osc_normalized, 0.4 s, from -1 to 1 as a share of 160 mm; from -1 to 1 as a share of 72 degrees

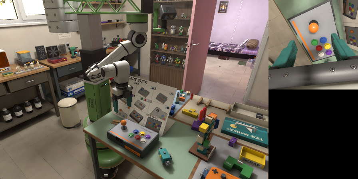R 446 -370 198, 0 0 -100, 33 95 0, 80. Base. Camera 903 -1016 686, -46 78 -43, 86 50 -1

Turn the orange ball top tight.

[-0.006, -0.004, 0.067, 0.000, 0.000, 0.000, -1.00, 0.000, 0.000, 0.000]
